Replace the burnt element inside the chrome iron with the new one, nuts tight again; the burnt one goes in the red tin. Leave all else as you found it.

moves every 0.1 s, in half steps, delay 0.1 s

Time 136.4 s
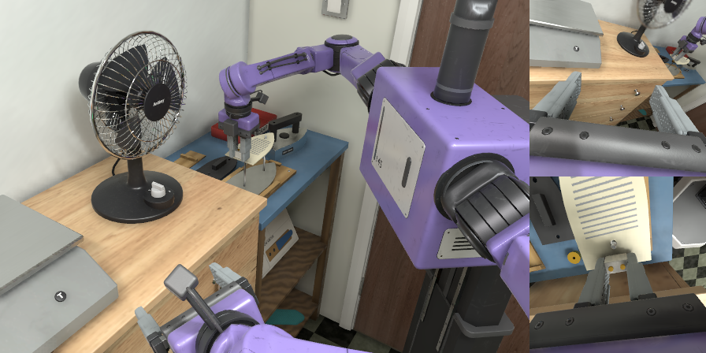C531 R491662539504600508585500448027e556603584 L479614364453536581580478556094e588596318

R504502499
hold
R502502498
R501502496
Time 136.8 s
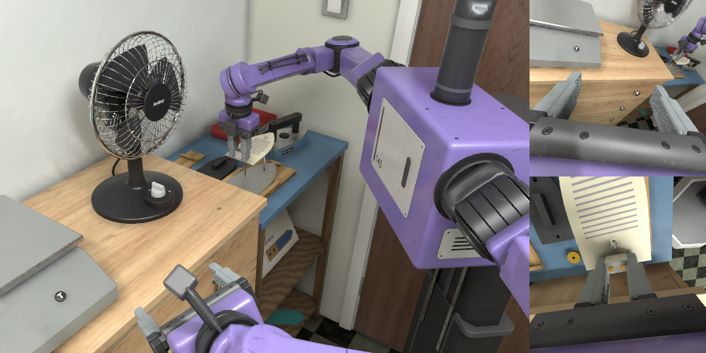C531 R491662539504600508586500449027e557603584 L478614364453536581580478556094e588596318

R499502496
R497502496
R496500499
R496498501
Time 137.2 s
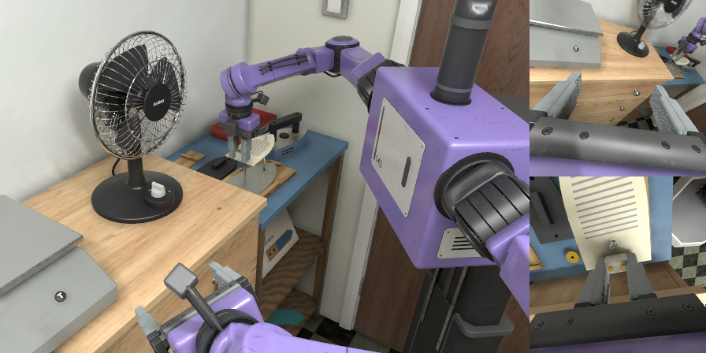C531 R491663539504600506586500448027e557603584 L479614365454536581580478556094e588596318

R496498503
R499500504
R500502502
R502504502500500500500
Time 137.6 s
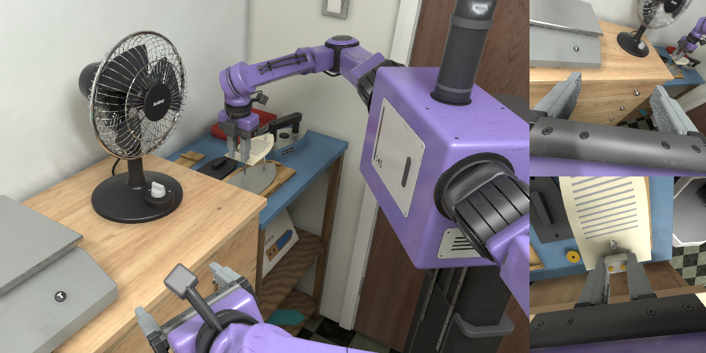C531 R491662539504600506585500448027e557603584 L479614364454536581580478556094e588596318

R502506500
R502508500
hold
hold
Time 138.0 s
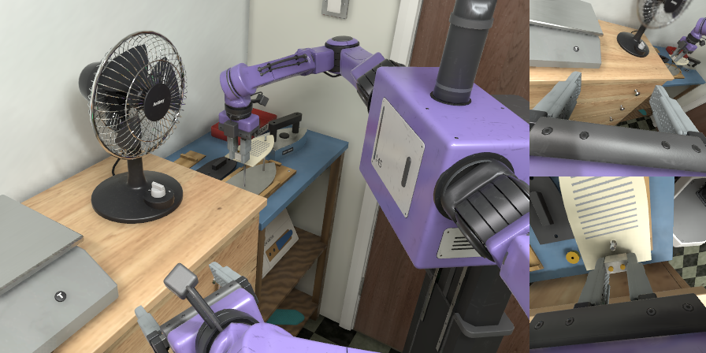C531 R491663539504600506586500448027e557603584 L479614365453536581580478556094e588596318

hold
hold
R500510500496500503500
R500520500494500503500
R500536500
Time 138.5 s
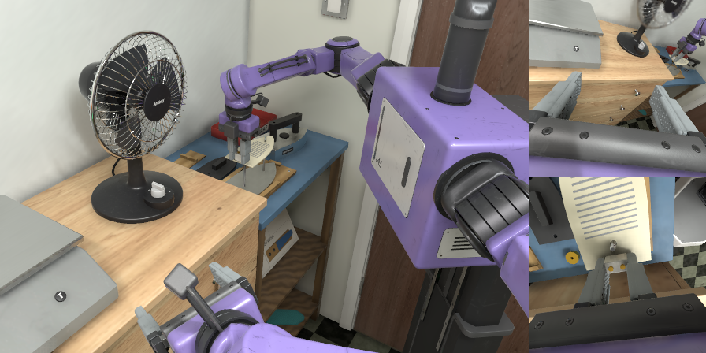C531 R491664539503600505586500448027e557604584 L479614364453536581580478556094e588596318

R500548500
R500562500
R500568500
R500572500
